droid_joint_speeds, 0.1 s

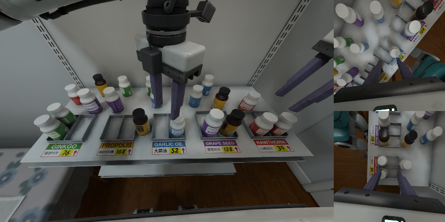R joints 123 78 -96 103 114 -108 -52, 376 -384 125, 2 21 -98, 99 -13 -1, 57. L joints 113 11 -82 95 -67 100 -141, 360 -16 127, 0 0 -100, -76 -65 0, 55. Torso joints 343. Base. Head -3 48. Camera 148 -5 350, 67 -4 -74, -6 -100 0

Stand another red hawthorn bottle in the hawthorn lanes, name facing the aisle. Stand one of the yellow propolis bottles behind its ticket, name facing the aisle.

[-0.18, -0.68, -0.07, -0.57, -0.12, 0.11, -0.64, 0.56, -0.01, 0.61, 0.00, 0.41, 0.01, 0.06, 0.06, 0.57, -0.002, 0.000, 0.000, 0.00, 0.00, 0.00]
